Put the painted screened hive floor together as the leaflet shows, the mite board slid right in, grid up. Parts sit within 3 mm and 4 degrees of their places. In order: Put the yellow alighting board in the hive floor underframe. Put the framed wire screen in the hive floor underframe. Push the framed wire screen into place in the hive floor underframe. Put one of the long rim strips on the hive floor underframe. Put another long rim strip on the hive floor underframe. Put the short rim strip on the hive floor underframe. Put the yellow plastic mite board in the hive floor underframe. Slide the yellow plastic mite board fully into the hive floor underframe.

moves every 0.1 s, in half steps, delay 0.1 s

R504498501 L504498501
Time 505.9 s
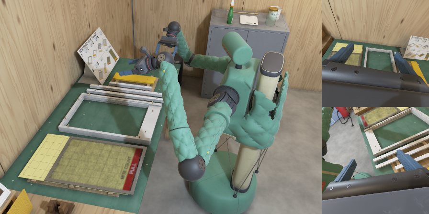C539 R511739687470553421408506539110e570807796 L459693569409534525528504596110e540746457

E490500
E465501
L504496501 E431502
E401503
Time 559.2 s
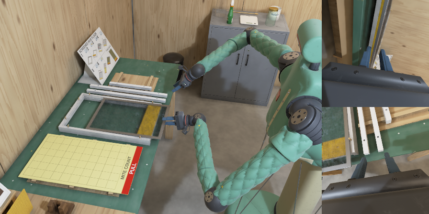C539 R527786658434574514520500598048e662719726 L511801593405525519476403505024e574807458

L529496493493500463500
L525494494493500465500
L520494497494500469485
L506496499496500476500
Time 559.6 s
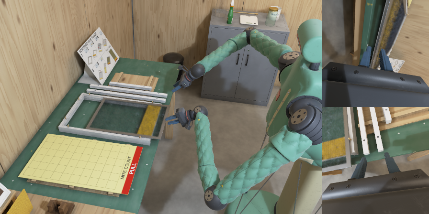C539 R527786658434574514520500598048e662719726 L516800592415550518451413510024e574807461

L492496500497498486476
L474496503
L460496506500500498500
L446496508
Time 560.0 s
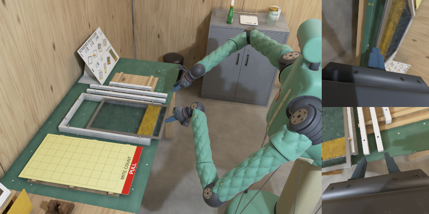C539 R527786658434574514520500598048e662719726 L513800593420557516444418512000e573806464

L438498510
L433498511
L431498512
L433498511e472476522
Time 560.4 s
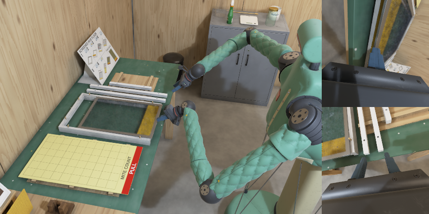C539 R527786658434574514520500598048e662719726 L500800595420558516444418512000e569803467

L431496512e471474524
L433496513e473476525
L441498511
L453498508
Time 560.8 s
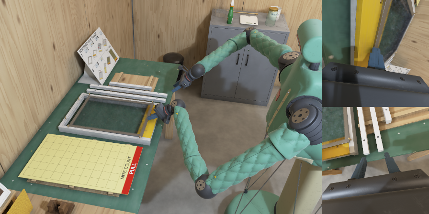C539 R527786658434574514520500598048e662719726 L485800598420558516444418512000e564798471

L468496504
L478496502
L485496500
L492496500
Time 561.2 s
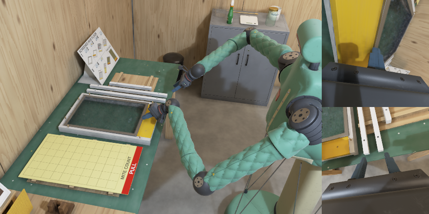C539 R527786658434574514520500598048e662719726 L478800600420558516444418512000e561796473

L496498499
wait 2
L501496498
hold
L501494498
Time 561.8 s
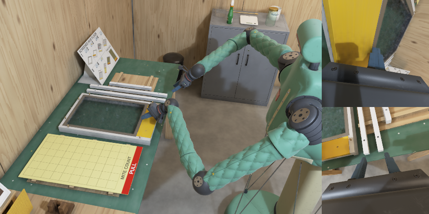C539 R527786658434574514520500598048e662719726 L477800600420558516444418512000e561796474

L508486498
L513472495
L522454482
L526442466
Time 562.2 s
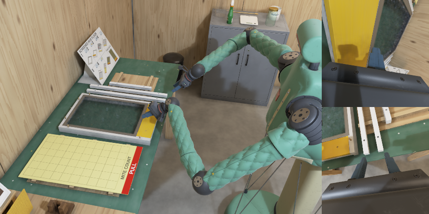C539 R527786658434574514520500598048e662719726 L479797599420557516444418512000e560795474

L526442442
L520448418
L515454397
L514458393500500500510
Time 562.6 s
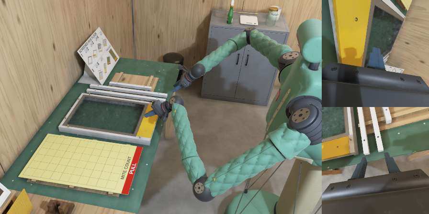C539 R527786658434574514520500598048e662719726 L484786586420557516444418512000e560794464

L512460392500500500507e506486410
L511460392e508482409
L512458387e511480406
L513460391e514480410
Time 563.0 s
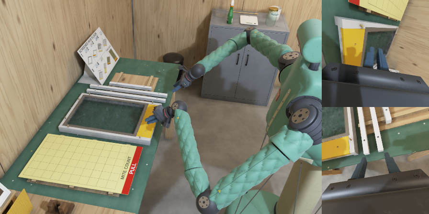C539 R527786658434574514520500598048e662719726 L486778564420557517444418512010e562792444

L513460389e518478409
L513462391e520474410
L513460389e524470407
L512460394500498500505e525466411
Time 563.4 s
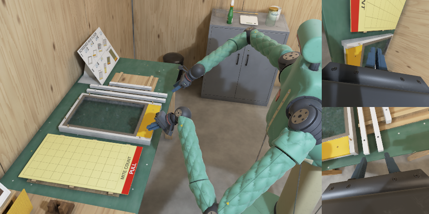C539 R527786658434574514520500598048e662719726 L489770541420557517444418512004e566787423

L512462394
L513460391500500500507
L513460389
L512460387
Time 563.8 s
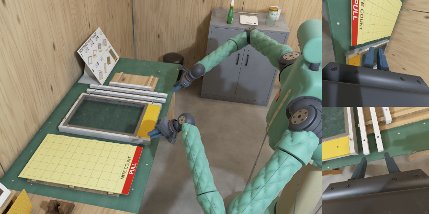C539 R527786658434574514520500598048e662719726 L492762519420557516444418512011e573779402

L513460389
L513460391500500500503
L513460389
L513460389
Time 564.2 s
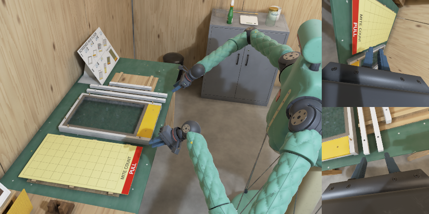C539 R527786658434574514520500598048e662719726 L494754496420557516444418512014e584766380

L515460389
L514460393500500500503
L513462398
L512462400
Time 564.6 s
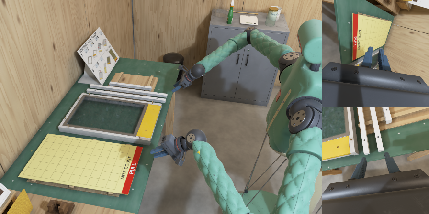C539 R527786658434574514520500598048e662719726 L497746473420557516444418512017e600746360

L511466406
L512468416
L510472427500500500503
L508476444
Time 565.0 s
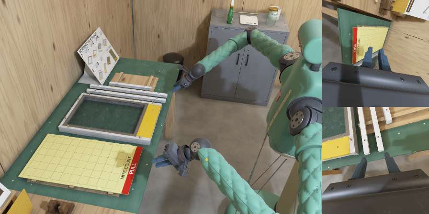C539 R527786658434574514520499598048e662719726 L499740455420557516444418512020e617717346

L507482463
L505490480
hold
hold
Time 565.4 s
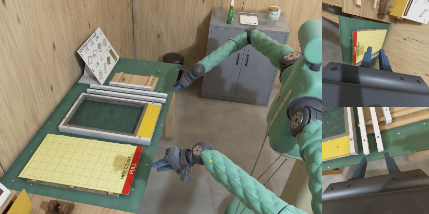C539 R527786658434574514520500598048e662719726 L500737448420558517444418512020e625696343

hold
hold
B503501500
B509501500
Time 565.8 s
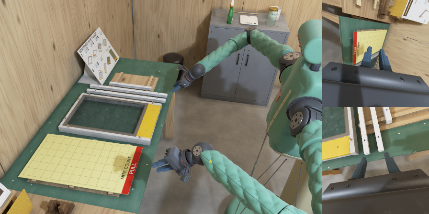C539 R527786658434574514520499598048e662719726 L500737448420558516444418512020e625695343

L500500500 B515502500
B520502500
B524503500
B529504501
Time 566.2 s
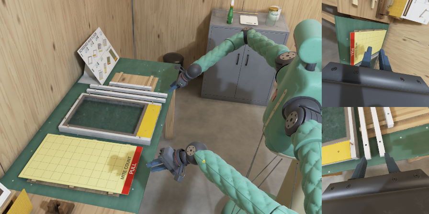C539 R520786658434574514520499598048e655720726 L493738449420558516443418512020e619697343

B534505501
B537505500
B540505500
B543505501
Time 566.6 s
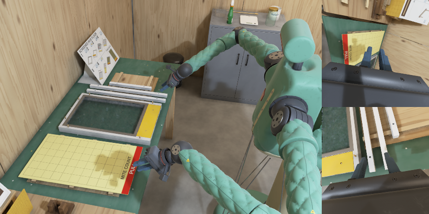C539 R505786659434574514520499598048e642720727 L478737449420558516444418512020e606696344

B545505501
B546506500
B545506500
B545506501
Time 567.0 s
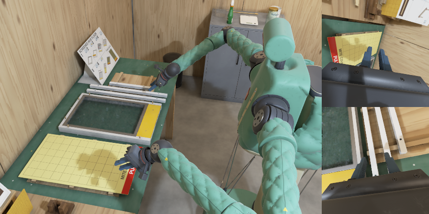C539 R486786660434574514520500598048e623720728 L459738450420558516443418512020e587696345

B544505501
B542505500
B538505500
B535505501
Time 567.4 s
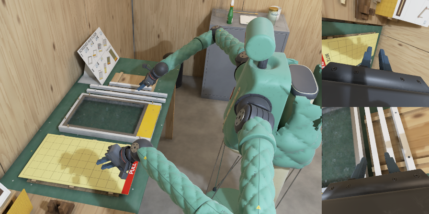C539 R468786661434574514520499598048e604719729 L441738451420558516443418512020e569695346

B532504501
B527503500
B523503500
B517502500
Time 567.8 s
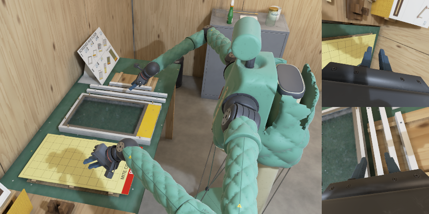C539 R455786662434574514519499598048e591719730 L429737452420558516443418511020e557695347

B511501500
B506501500
hold
hold
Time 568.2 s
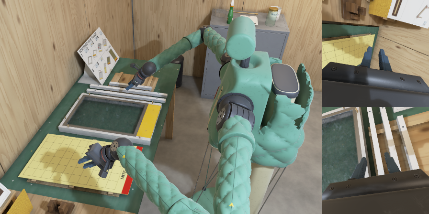C539 R451786662434574513519499598048e585719731 L425737452420558516443418511020e551694347

hold
hold
R497506503
R497514503
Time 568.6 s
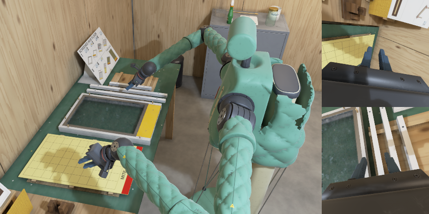C539 R451786662434574513519499598048e585719731 L425737452420558516443418511020e551696347

R493528504
R489538505
R485546506
R485550506
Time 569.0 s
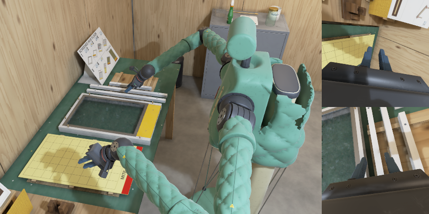C539 R448793663434574513519499598048e583722730 L425737452420558516443418511020e551695347

R485548506
R487546505
R491532504498502499500e478512493
R495520503e480506495
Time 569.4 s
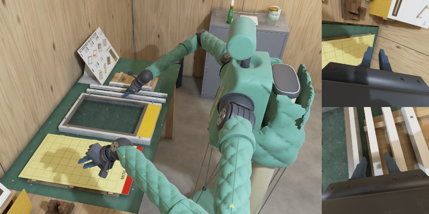C539 R445803664434574513520500598048e580727728 L425737452420558516443418511020e551696347

R499506502500500500500
hold
hold
R502498500500500500462
hold
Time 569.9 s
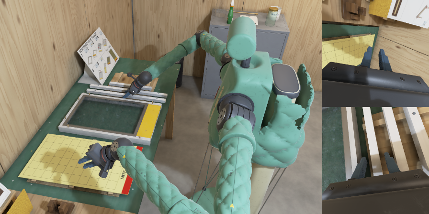C539 R445805664435574513520500598048e578727728 L425737452420558516443418511020e551695347

hold
hold
hold
hold
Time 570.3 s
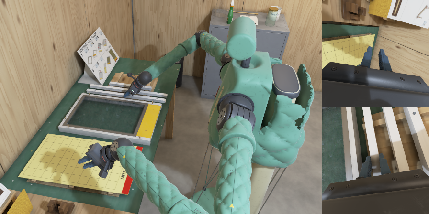C539 R444805664435575513520500598021e578727728 L425737452420558516443418511020e551695347

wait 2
R502484501
R502468501
R500446498
R500434490
R494438467
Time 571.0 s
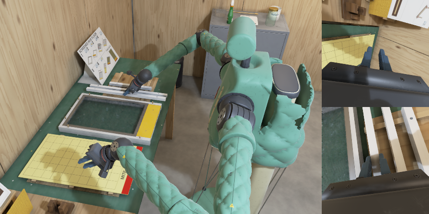C539 R444800664435575513520500598021e579725728 L425737452420558516443418511020e551695347

R487456439e450502488 L504498499
R479476415e424516478
R475490401e412526470
R475496391e404534462
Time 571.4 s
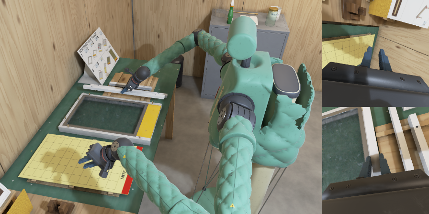C539 R442790653435575513520500598021e571725727 L425737452420558516444418511020e551695347

R475494393e405534458
R477494392e404530454
R477494392e404534448
R475494393e403532442
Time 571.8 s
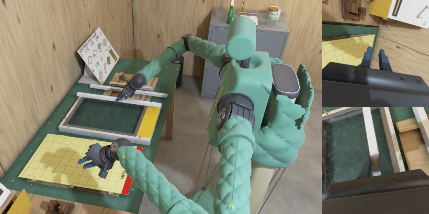C539 R436790630435575513520500598021e552731718 L425738452420558516443418511020e551695347

R476496395e406530437
R476496395e409530434
R477496390e407528426
R475496393e411526423
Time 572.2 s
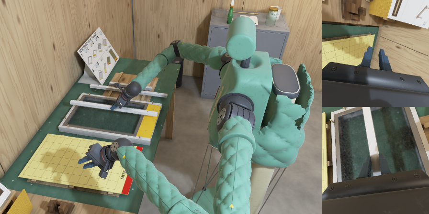C539 R430790607435575513520500598021e533737706 L425738452420558516443418511020e551695347

R476494397e417522422
R478498396e420522419
R478502402e428522419
R482510420e443522430
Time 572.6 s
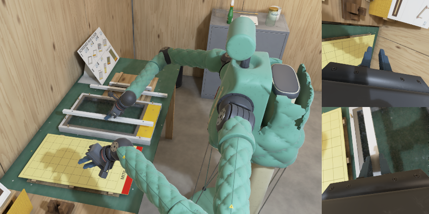C539 R425790584435575513520500598021e516742690 L425738452420558516443418511020e551695347

R486518437
R494520460
R499512478
R500504492
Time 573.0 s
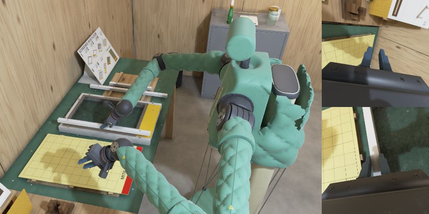C539 R421793570435575513520500598021e507746679 L425738452420558516443418511020e551696347

R501500498
hold
hold
hold
hold
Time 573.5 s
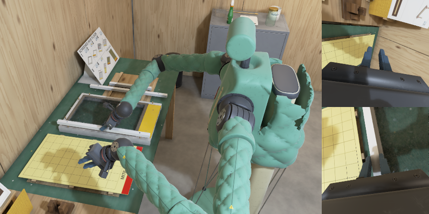C539 R421795569435575513520500598021e507747678 L425738452420558516443418511020e551695347

hold
R501496504
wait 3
R502498501
R504502501
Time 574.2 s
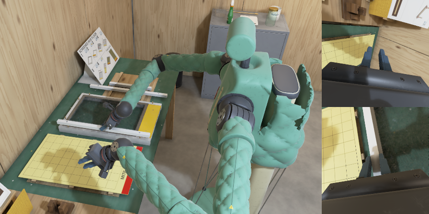C539 R421795569435575513520500598021e507747678 L425738452420558516443418511020e551695347

R506504499
R504506499
R502506501
R502508501
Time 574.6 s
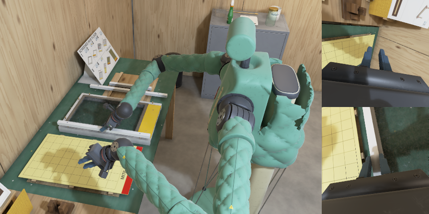C539 R421796569435575513520500598021e507748677 L425738452420558516443418511020e551695347

R502506501
R502508501
R502506501
R502508501
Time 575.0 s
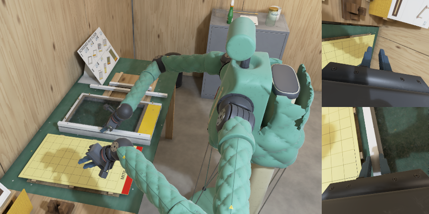C539 R421798569435575513520500598021e507749677 L425738452420558516443418511020e551696347

R502508501
R502508501
R502504501
hold
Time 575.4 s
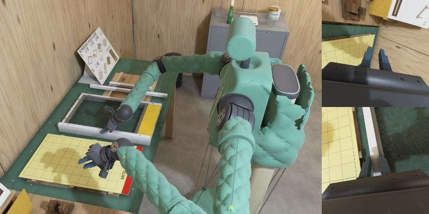C539 R421800569435575513520500598021e508750677 L425738452420558516443418511020e551696347

hold
R502500501500500500519
R502498501
R502496501
hold
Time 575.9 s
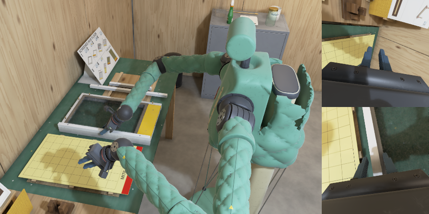C539 R421800569435575513520500598040e508750677 L425738452420558516443418511020e551696347

hold
hold
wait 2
R502486501
R503472503e492484500
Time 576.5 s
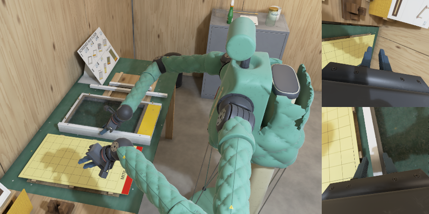C539 R421800569435575513520500598040e508750677 L425738452420558516443418511020e551696347

R506458517
R513452536
R521462567
R526478588e551478565
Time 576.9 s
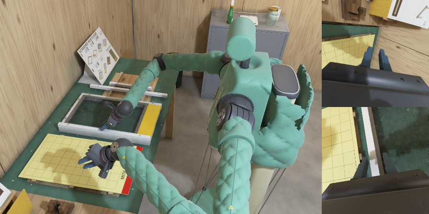C539 R422793572435575513520500598040e509746681 L425738452420558516443418511020e551695347

R530488604e564478573
R533492607e572478575
R533494607e576480572
R532494605500500500503e577476567
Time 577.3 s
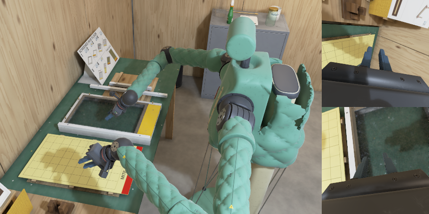C539 R428790592435574513520500598040e523741697 L425738452420558516444418511020e551695347

R533494609e582474566
R534494611e588476563
R531494608e584474555
R531494610e587472552
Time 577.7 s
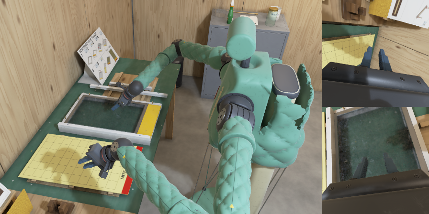C539 R434789615435574513520500598043e541735712 L425737452420558516444418511020e551695347

R531492608e586470547
R533494609e589468544
R533494607500500502503e585468536
R532494605
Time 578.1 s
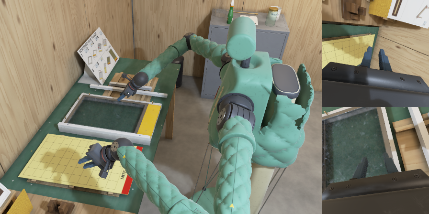C539 R441788638435575513520500598043e561728723 L425738452420558516444418511020e551695347

R531494608
R531494606
R530500602
R529508592e561474514
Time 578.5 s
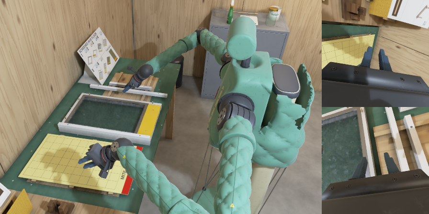C539 R447787660434574513520500598046e580722729 L425738452420558516444418511020e551695347

R524522572
R516528556
R511528536
R507518519
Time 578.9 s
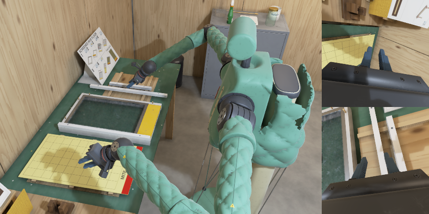C539 R451792676434574513520500598046e592718732 L425737452420558516444418511020e551696347

R506508509
hold
hold
hold
